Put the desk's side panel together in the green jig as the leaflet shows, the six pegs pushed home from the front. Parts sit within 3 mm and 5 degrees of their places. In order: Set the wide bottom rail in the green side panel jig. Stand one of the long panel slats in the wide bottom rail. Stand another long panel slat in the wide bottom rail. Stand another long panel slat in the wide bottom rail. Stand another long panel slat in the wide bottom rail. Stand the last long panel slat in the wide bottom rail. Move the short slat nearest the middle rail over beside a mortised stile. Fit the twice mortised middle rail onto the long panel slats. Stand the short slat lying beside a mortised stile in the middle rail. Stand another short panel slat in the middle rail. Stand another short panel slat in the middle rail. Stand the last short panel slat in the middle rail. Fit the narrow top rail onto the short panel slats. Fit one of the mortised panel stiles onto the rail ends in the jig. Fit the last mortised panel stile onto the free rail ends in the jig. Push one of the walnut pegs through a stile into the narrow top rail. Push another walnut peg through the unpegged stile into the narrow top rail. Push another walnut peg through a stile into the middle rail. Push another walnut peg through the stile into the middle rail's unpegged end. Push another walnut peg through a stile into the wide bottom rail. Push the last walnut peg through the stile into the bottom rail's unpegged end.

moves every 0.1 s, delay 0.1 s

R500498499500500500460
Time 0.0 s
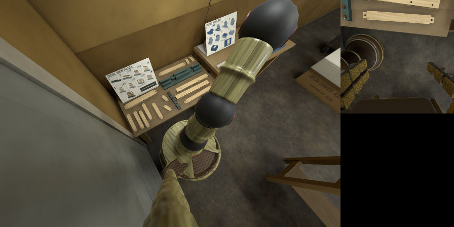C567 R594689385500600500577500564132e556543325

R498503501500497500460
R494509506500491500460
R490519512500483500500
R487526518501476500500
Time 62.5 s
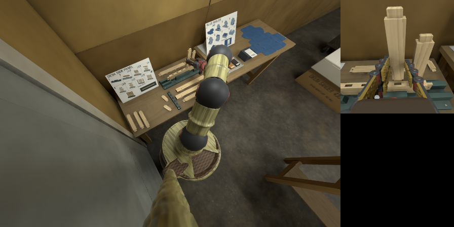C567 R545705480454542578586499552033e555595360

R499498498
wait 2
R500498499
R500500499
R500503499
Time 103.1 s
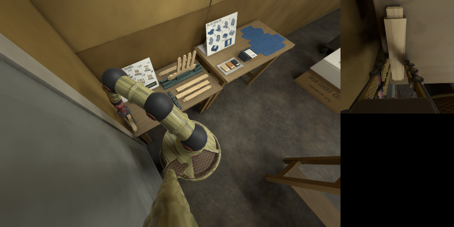C567 R411753335522591464585501552033e442599333

hold
R503489501501499500500
R506479504501499501500
R512468515504497504500
R523465526507496507500
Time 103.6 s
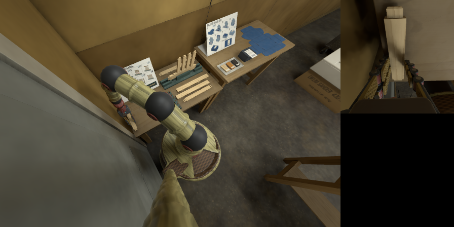C567 R413748336521591465585501553033e444595332

R532469538511496509500
R539476545514497509500
R540480549516498509500
R540480550517500509500
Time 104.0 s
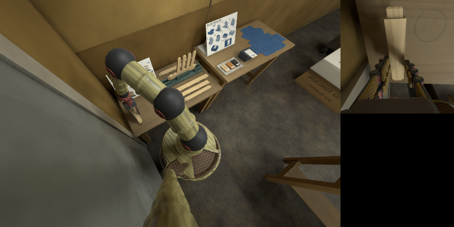C567 R425737352509598481582503557033e456578334

R540480549517501509500
R541480549517502510500
R541480549517503510500
R541480550517503510500
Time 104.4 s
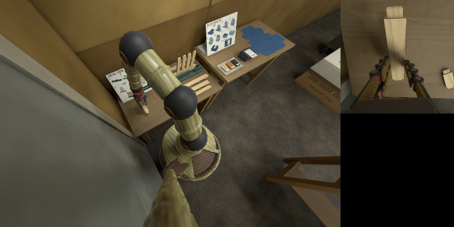C567 R441729373495600505583502556033e473566337

R540480550517503509500
R541481550517502508500
R542480550518502507500
R544480552519502505500
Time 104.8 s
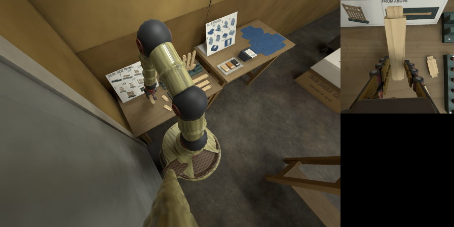C567 R456722392482594528585500553033e488560339

R545479553520502503500
R544479552520502502500
R543480551520502502500
R542480550520502502500
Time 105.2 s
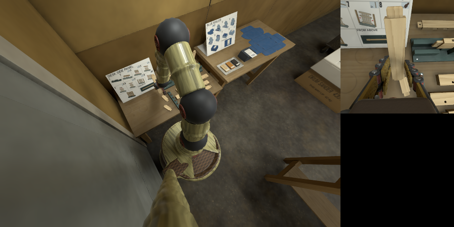C567 R473714414478582552586491550033e502560341

R542480549519502505500
R541479550517501508500
R541479549514500513500
R540480548511498515500
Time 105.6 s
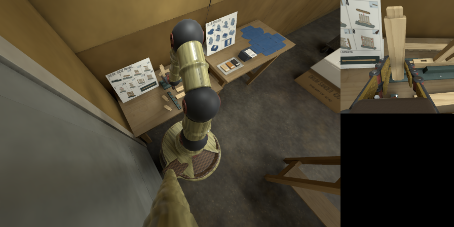C567 R490707434472565571588487546033e514564346

R538482545509496515500
R535485541508495514500
R528493532508496510500
R521501523508497506500
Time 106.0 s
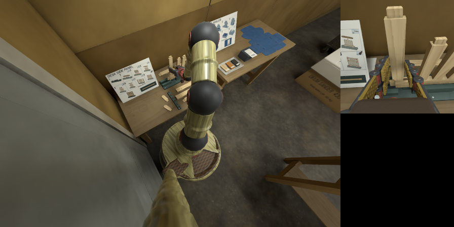C567 R504701452456549575586500550033e530570355

R512508513
R505509505503500501500
R501506499
R500501498
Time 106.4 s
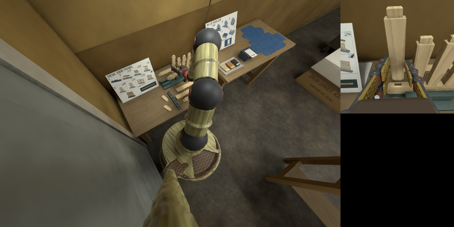C567 R508704457453543577585500552033e537579361

hold
hold
hold
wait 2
R499497498
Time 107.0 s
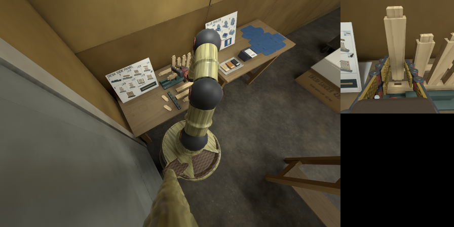C567 R508705457453542578585499552033e537579361

R499497497
hold
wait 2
R500499499
R499501499
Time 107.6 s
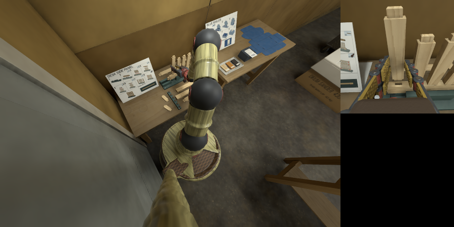C567 R508704457453542578585499552033e537579361

R499503499
R500504499
R500504499
R500504498
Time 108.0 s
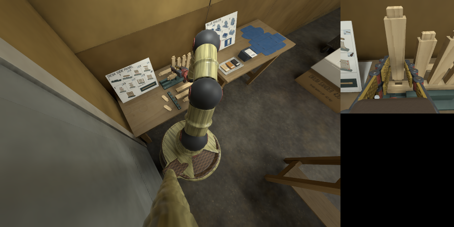C567 R508706457453542578585499552033e537581362

R500503498
R500503499500499500500
R500503499
R500504499
